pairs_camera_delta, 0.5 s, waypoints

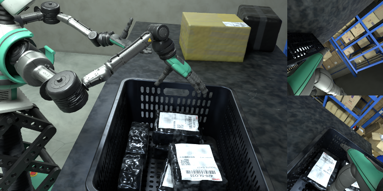R 113 -30 1013, -17 81 57, 98 19 2, 96, tips 15 -19 120, 27 144 97, 4 153 102, -17 144 97, -36 121 88. L -19 -289 1259, 70 -49 -52, -63 -77 -12, 96, tips 15 12 123, 27 -144 97, 4 -154 102, -18 -145 97, -35 -118 92. Camera 747, 4 -87 -50

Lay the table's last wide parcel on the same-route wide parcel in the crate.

done
